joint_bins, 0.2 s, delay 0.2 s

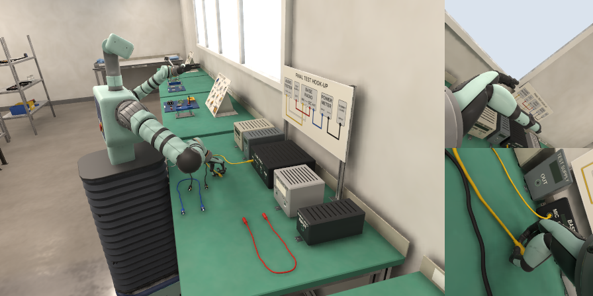R joints 30 66 -61 130 40 -95 100, 373 -270 847, 0 -24 -97, 100 2 0, 1, tips 14 29 89, 15 48 90, 6 37 58. L joints 31 66 -1 117 121 -32 80, 467 195 1312, -2 -98 18, -100 2 3, 81, tips 13 10 103, 18 -89 104, 3 -89 105. Torso joints 296. Base. Camera -135 -1375 1553, 40 82 -42, 88 -46 -7

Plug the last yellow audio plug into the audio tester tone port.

129 130 130 131 132 128 128 0 128 128 128 128 128 128 128 128 128 128 128 128 128 128 128 128 255 128 128 128 128 128 128 128 128 128 128 128 128 128
